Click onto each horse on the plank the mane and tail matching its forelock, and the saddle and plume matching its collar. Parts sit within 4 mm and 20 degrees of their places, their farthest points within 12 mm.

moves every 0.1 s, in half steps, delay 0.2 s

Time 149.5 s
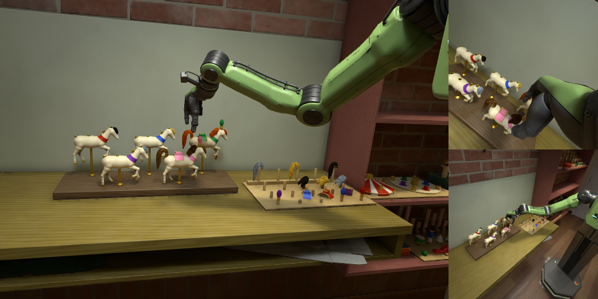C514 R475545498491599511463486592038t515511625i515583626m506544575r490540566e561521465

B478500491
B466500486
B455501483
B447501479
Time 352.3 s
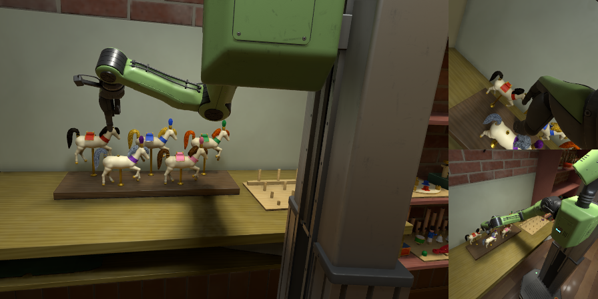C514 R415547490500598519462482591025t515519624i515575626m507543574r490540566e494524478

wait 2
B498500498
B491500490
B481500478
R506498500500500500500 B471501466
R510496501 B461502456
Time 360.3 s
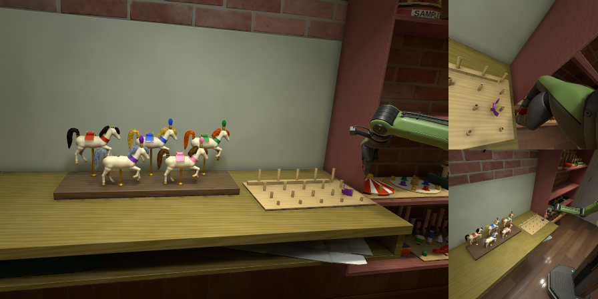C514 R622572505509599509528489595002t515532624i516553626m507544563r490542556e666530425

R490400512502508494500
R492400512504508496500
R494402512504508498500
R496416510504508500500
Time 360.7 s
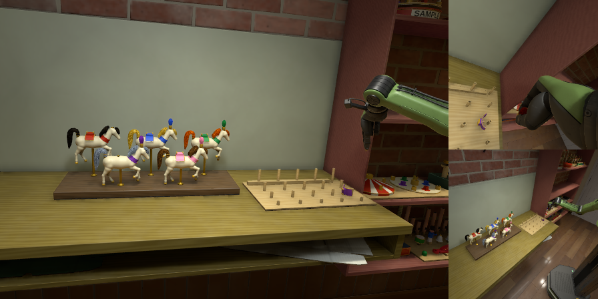C514 R620551508515598510533485593002t515532624i516553626m507544563r490542556e662526433

R496436508502506500500
R498462504502504500500
R500484502
hold
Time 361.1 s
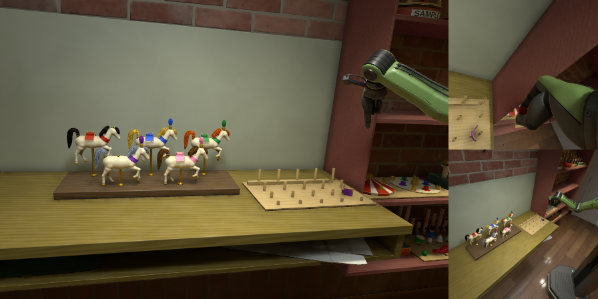C514 R619536509516598512537483591002t515532624i516553626m507544563r490542556e657521440

R500500500
hold
hold
hold
R498500500500500500500
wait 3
B503500503
B510500510
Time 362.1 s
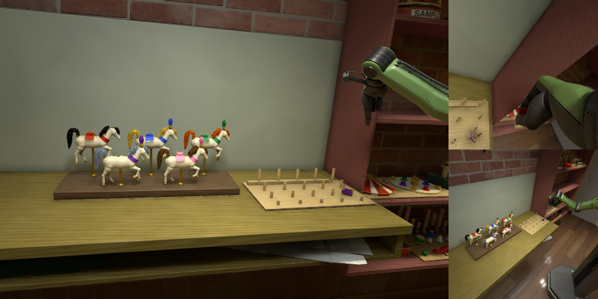C514 R619534510516598512538483591002t515532624i516553626m507544563r490542556e657520441

B520500520
B532501528
B542501534
R494502504 B551501542
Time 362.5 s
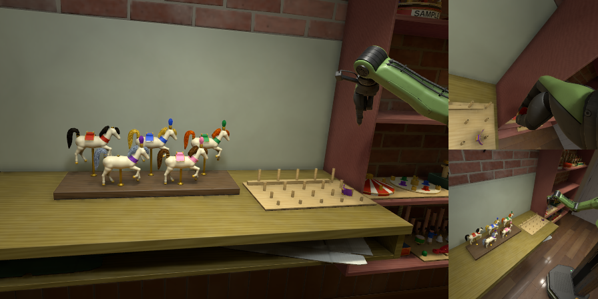C514 R609534512515598513534483592002t515532624i516553626m507544563r490542556e649520445

B557501551
R496500500 B563502560
B567503567
Rt502512496i502489496m500501499r500501500 B569503570
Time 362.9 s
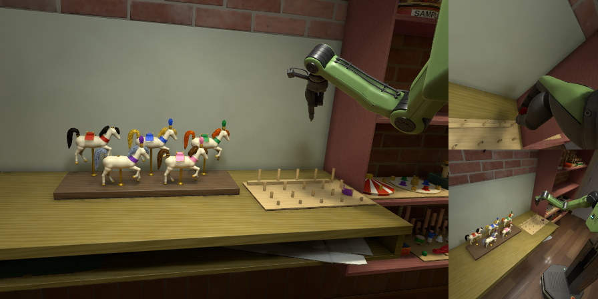C514 R569534523513598515521483596002t515532624i516553626m507544563r490542556e619520462

R494500498 B569503570
R499498496500500500500 B568503570
B565503569
B559503564
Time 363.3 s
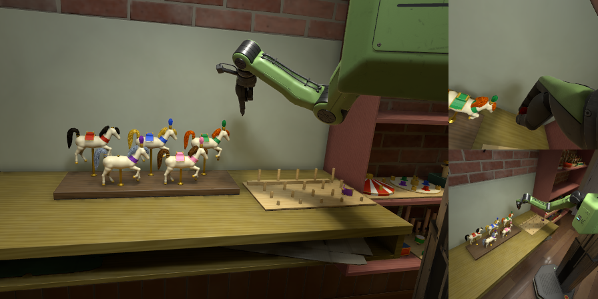C514 R517534528511598516503483598002t515532624i516553626m507545563r490543556e571521478

B553502557
B545502548
R505496499 B536501538
B526501528
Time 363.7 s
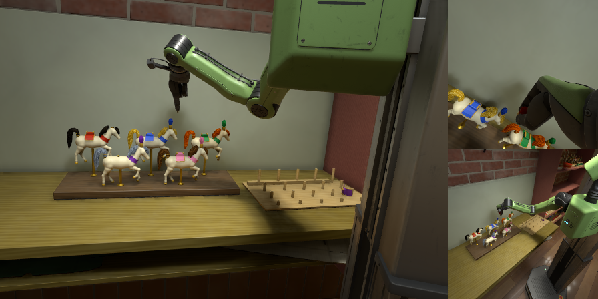C514 R456534521507598518483483597002t515532624i516553626m507545563r490543556e526521484

B515500516
R507498500
hold
hold
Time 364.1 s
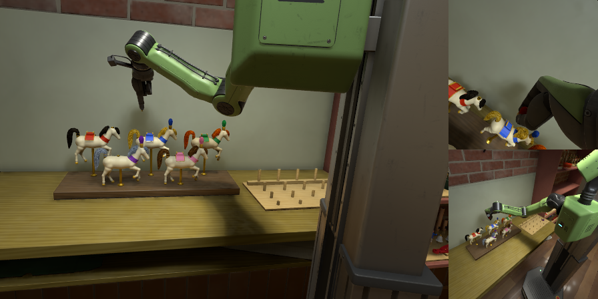C514 R432534515506598519474483595002t515532624i516553626m507545563r490543556e505520484

hold
hold
hold
hold
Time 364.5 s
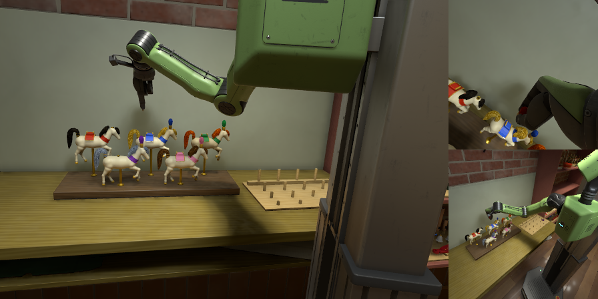C514 R434534515505598519475483595002t515532624i516553626m507545563r490543556e505520484

hold
hold
hold
R480506500494500501500
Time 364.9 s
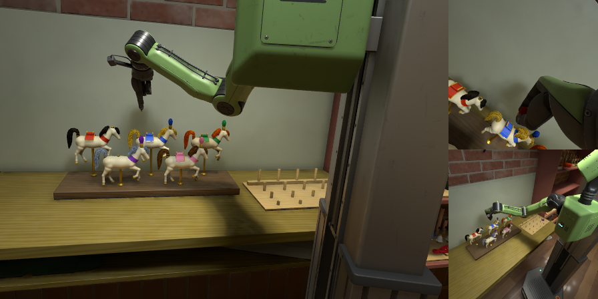C514 R433534515505598519474483595002t515532624i516553626m507545563r490543556e505520484

R459512502489502504500
R432520505482502507500
R416524505478502506500
R412528505478500506500
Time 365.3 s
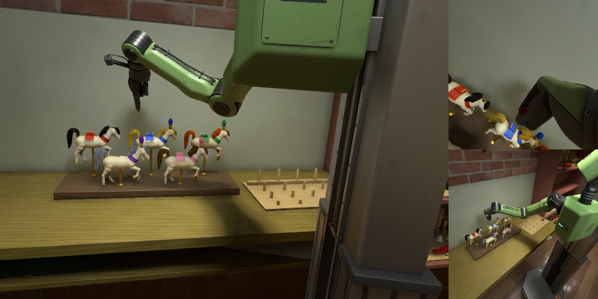C514 R429535515504599515475486596002t515532624i516553626m507545563r490543556e501521482

R420530503481500506500
R449532502488500506500
R477532501
R496528502499498502500
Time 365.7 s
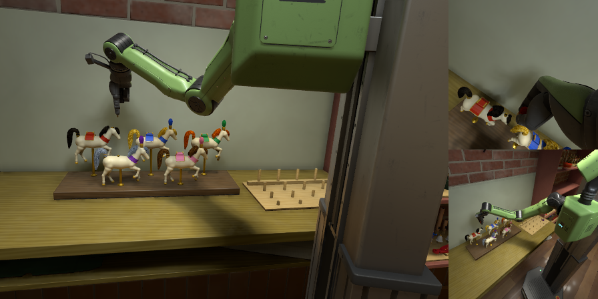C514 R411541515500600500476501597002t515532624i516553626m507545563r490543556e485520475

R500522500
R500516500
R498514499
R500514500
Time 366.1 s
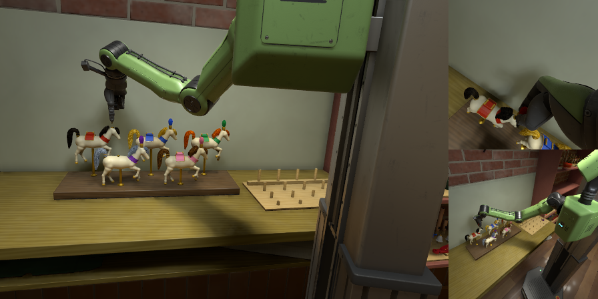C514 R409547516499600497475503597002t515532624i516553626m507545563r490543556e484520473

R501514498
R502514501
R500518500500500500500
hold
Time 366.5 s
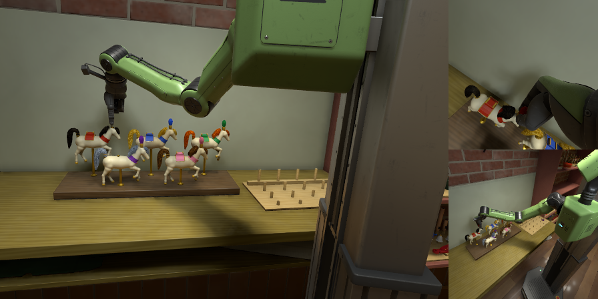C514 R408549516499600497475503597002t515532624i516553626m507545563r490543556e484521473

hold
R502516501
hold
hold
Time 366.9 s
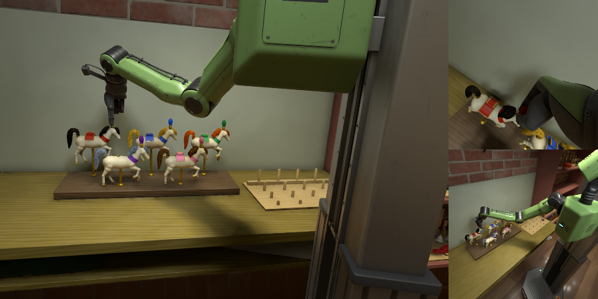C514 R408550515498600497475502597002t515533623i516553626m507545563r490543556e484521473

R503510500502498501500
R504504498505496504500
R503496500
R503488500
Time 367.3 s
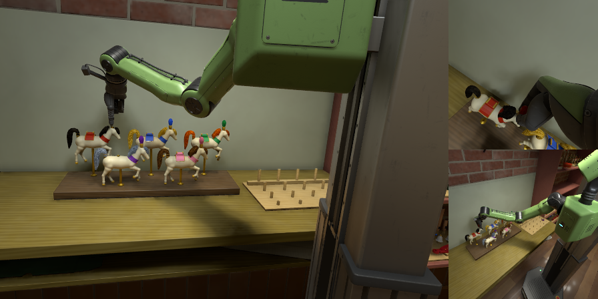C514 R408549515497600498474501597002t515533623i516553626m507545563r490543556e485522473

R501488498
R501492498502500501500
hold
hold
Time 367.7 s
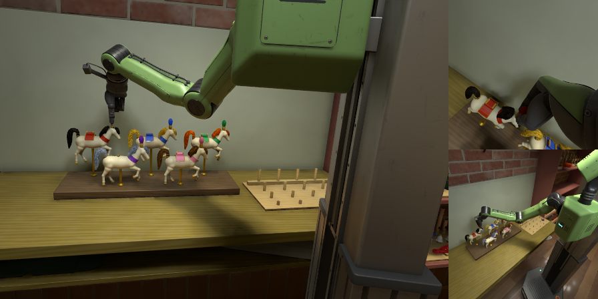C514 R408548515496600500473499596002t515532624i516553626m507545563r490543556e486522473

hold
hold
hold
R500498500
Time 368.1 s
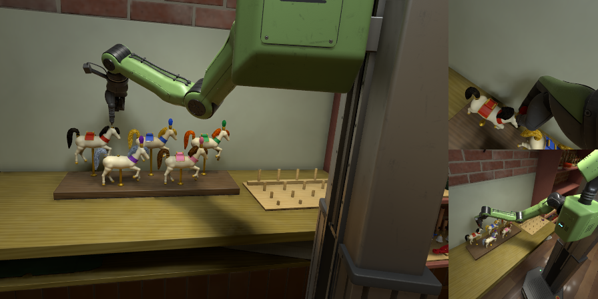C514 R409548515496600500473499596002t515532624i516553626m507545563r490543556e487522473

R502498501
hold
hold
hold
R500504500500500497500
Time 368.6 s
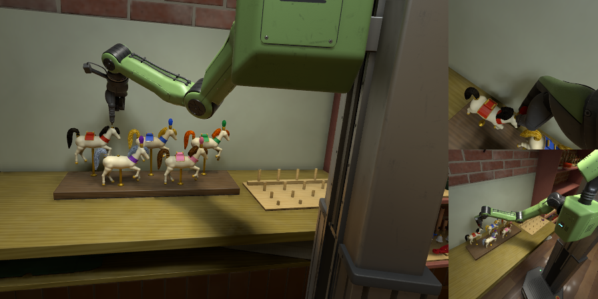C514 R409547516496600500473499596002t515532624i516553626m507545563r490543556e487522474

R502510501498500496500
R500514500
R500514500
R500514500
R501514498
